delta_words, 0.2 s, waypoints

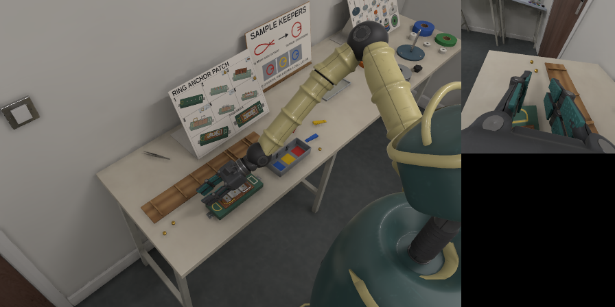R -86 1056 725, -78 51 -36, -42 0 91, 36. Camera 1943, 0 75 66, 100 0 0

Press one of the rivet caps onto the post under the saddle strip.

R left 15 near 6 cw 3 tipleft 1
